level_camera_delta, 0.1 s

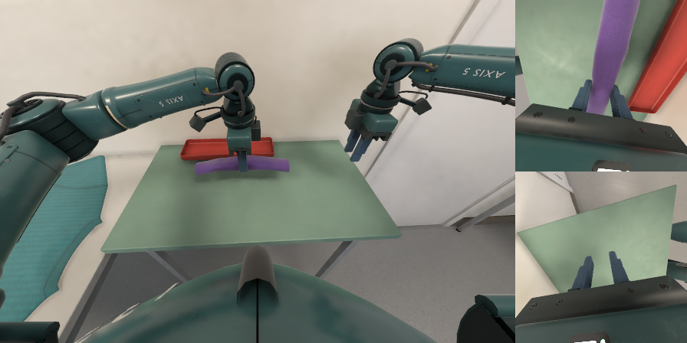R 252 285 359, 0 100 0, 2 0 -100, 30. L -37 301 341, 1 100 7, -4 -7 100, 34. Base. Head 0 45. Camera 388, 0 70 71, 100 0 0

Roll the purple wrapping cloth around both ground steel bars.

R500500500 L462498523505499501491 B500500500
